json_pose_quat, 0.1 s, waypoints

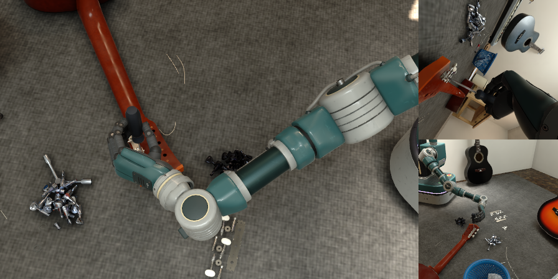R 607 -491 158, -53 -83 -19, 85 -53 -4, 18, tips 3 29 123, 21 61 125, 4 63 126, -13 64 123, -27 63 109. Camera 823 -87 1004, -34 -33 -88, -80 60 8
{"arm": {"position": [0.607, -0.491, 0.158], "rotation": [0.295, 0.668, 0.383, -0.566], "gripper": 0.018, "thumb": [0.003, 0.029, 0.123], "index": [0.021, 0.061, 0.125], "middle": [0.004, 0.063, 0.126], "ring": [-0.013, 0.064, 0.123], "little": [-0.027, 0.063, 0.109]}}

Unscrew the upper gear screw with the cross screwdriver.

{"arm": {"position": [0.603, -0.490, 0.154], "rotation": [0.387, 0.618, 0.469, -0.499], "gripper": 0.004, "thumb": [0.010, 0.051, 0.117], "index": [0.021, 0.051, 0.121], "middle": [0.004, 0.057, 0.124], "ring": [-0.012, 0.058, 0.121]}}
